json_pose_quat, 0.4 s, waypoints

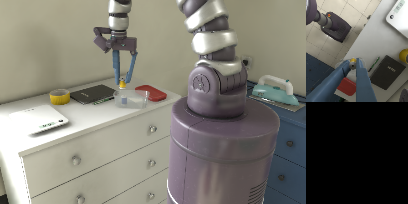R 549 -36 1089, 0 2 -100, 73 69 1, 24. Camera -388 621 1486, 68 -62 -40, -67 -75 2
{"arm": {"position": [0.549, -0.036, 1.089], "rotation": [0.005, -0.396, -0.918, -0.007], "gripper": 0.024}}

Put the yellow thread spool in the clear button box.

{"arm": {"position": [0.555, -0.113, 1.066], "rotation": [0.004, -0.396, -0.918, -0.001], "gripper": 0.000}}
